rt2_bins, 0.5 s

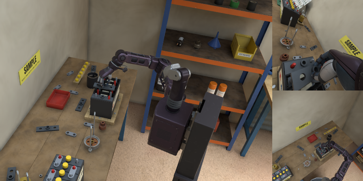R 509 -216 1012, 0 0 -100, 63 78 0, 17, tips 12 24 104, 19 53 105, 5 55 105, -8 36 47, -19 36 43. Base. Camera -93 1016 2011, 25 -76 -59, -91 -40 13

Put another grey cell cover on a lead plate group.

0 128 128 119 128 128 128 248 128 128 128 128 128 128 128 128 128 128 128 128 128 128 128 128 128 128
